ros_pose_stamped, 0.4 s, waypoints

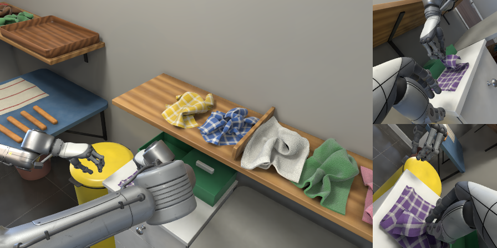R 707 -3 829, 27 -3 -96, 8 100 -1, 0, tips 18 44 134, 26 57 136, 7 56 133, -11 46 60. L 592 178 801, 34 -30 -89, -66 60 -46, 26, tips 15 -30 134, 25 -72 135, 7 -72 135, -11 -43 71. Base. Camera 211 -571 1637, 62 51 -60, 67 -74 7
right_pose: {position: {x: 0.7071, y: -0.0032, z: 0.8287}, orientation: {x: 0.041, y: 0.989, z: -0.010, w: 0.139}}
right_gripper: {position: 0.0000}
right_thumb: {thumb_x: 0.0175, thumb_y: 0.0440, thumb_z: 0.1336}
right_index: {index_x: 0.0261, index_y: 0.0574, index_z: 0.1360}
right_middle: {middle_x: 0.0065, middle_y: 0.0562, middle_z: 0.1334}
right_ring: {ring_x: -0.0108, ring_y: 0.0464, ring_z: 0.0602}
left_pose: {position: {x: 0.5924, y: 0.1780, z: 0.8013}, orientation: {x: -0.394, y: 0.889, z: -0.214, w: 0.096}}
left_gripper: {position: 0.0260}
left_thumb: {thumb_x: 0.0151, thumb_y: -0.0298, thumb_z: 0.1341}
left_index: {index_x: 0.0254, index_y: -0.0719, index_z: 0.1354}
left_middle: {middle_x: 0.0068, middle_y: -0.0720, middle_z: 0.1350}
left_ring: {ring_x: -0.0108, ring_y: -0.0430, ring_z: 0.0710}
base: {forward: 0.0000, left: 0.0000, turn_left: 0.000}

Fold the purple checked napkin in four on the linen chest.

right_pose: {position: {x: 0.7072, y: 0.0306, z: 0.8053}, orientation: {x: 0.051, y: 0.983, z: -0.084, w: 0.158}}
right_thumb: {thumb_x: 0.0194, thumb_y: 0.0624, thumb_z: 0.1264}
right_index: {index_x: 0.0232, index_y: 0.0466, index_z: 0.1314}
right_middle: {middle_x: 0.0061, middle_y: 0.0502, middle_z: 0.1300}
right_ring: {ring_x: -0.0108, ring_y: 0.0464, ring_z: 0.0601}
left_pose: {position: {x: 0.5828, y: 0.1847, z: 0.8033}, orientation: {x: -0.394, y: 0.889, z: -0.214, w: 0.096}}
left_gripper: {position: 0.0259}
left_thumb: {thumb_x: 0.0150, thumb_y: -0.0299, thumb_z: 0.1341}
left_index: {index_x: 0.0255, index_y: -0.0719, index_z: 0.1352}
left_middle: {middle_x: 0.0068, middle_y: -0.0724, middle_z: 0.1352}
left_ring: {ring_x: -0.0108, ring_y: -0.0433, ring_z: 0.0705}
base: {forward: -0.0002, left: 0.0000, turn_left: 0.000}
